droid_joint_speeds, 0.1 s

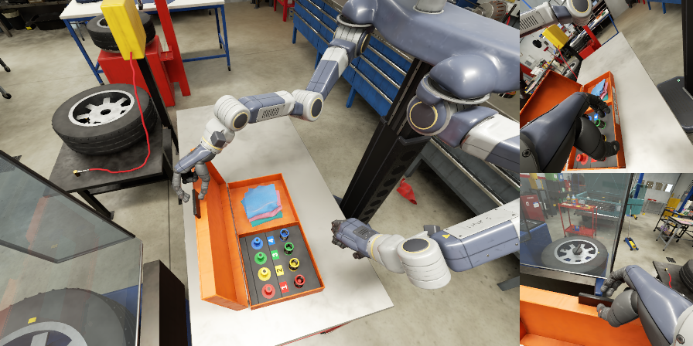R joints -37 71 15 37 -19 -60 47, 690 177 300, 10 47 -88, 98 -17 2, 22, tips 16 30 123, 24 67 125, 6 67 125, -10 40 65, -21 39 59. L joints 100 92 -110 98 -47 66 87, 312 366 194, 1 -6 -100, -26 96 -6, 54, tips 14 -12 124, 24 -82 125, 7 -81 125, -10 -40 66, -21 -39 60. Torso joints 680. Base. Camera 605 559 817, -15 -62 -77, -97 25 -1

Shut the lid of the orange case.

[-0.01, -0.03, 0.00, -0.01, 0.00, 0.04, 0.02, 0.79, 0.003, 0.048, -0.010, -0.006, -0.015, -0.003, 0.000, 0.000, 0.000, -0.004, 0.000, -0.013, 0.000, 0.000, 0.000, 0.00, 0.00, 0.00, 0.00, 0.00, 0.00, 0.00, 0.43, 0.000, 0.000, 0.000, 0.000, 0.000, 0.000, 0.000, 0.000, 0.000, 0.000, 0.000, 0.000, 0.000, 0.000, 0.000, 0.000, 0.000, 0.000, 0.00]
